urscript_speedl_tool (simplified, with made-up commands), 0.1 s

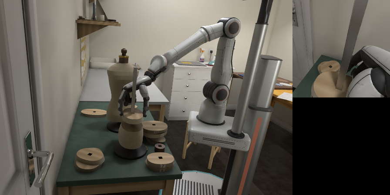R -32 402 955, 3 90 -43, -98 -5 -17, 60, tips 20 11 177, 21 121 178, 9 64 89, -15 60 80, -31 60 73. Base. Camera 608, 3 32 95, 100 -8 0

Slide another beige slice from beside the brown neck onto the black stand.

speedl(in_tool([-0.038, -0.005, 0.086, 0.00, 0.00, 0.00]), a=5)
rq_move(171)
set_thumb([0.000, 0.000, 0.000])
set_index([0.000, 0.000, 0.000])
set_middle([0.000, 0.000, 0.000])
set_ring([0.000, 0.000, 0.000])
set_little([0.000, 0.000, 0.000])
set_base([0.000, 0.000, 0.00])
